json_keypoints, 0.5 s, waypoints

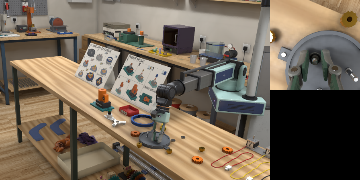R 491 626 34, 12 31 -94, 93 -37 0, 21. Base. Camera 504 1917 707, 8 -94 -32, -99 -10 5
{"arm": {"points": [477.2, 589.0, 146.9, 472.4, 633.6, 33.7, 510.2, 618.6, 33.5]}, "base": [0.0, 0.0, 0.000]}

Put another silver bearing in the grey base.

{"arm": {"points": [474.8, 586.9, 157.8, 463.0, 634.2, 44.6, 514.8, 613.7, 44.3]}}
